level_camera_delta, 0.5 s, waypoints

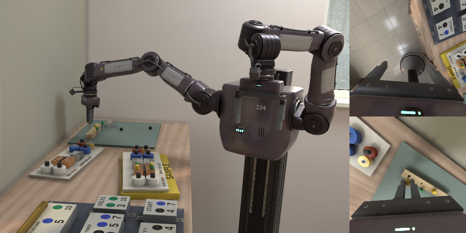R -393 455 1838, 0 100 -1, -58 0 82, 13. L 245 242 1050, 0 100 0, -86 0 51, 110. Base. Camera 560, 1 22 98, 100 -5 0

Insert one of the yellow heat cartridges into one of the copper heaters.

R486473399500500500496 L500500499 B500500500
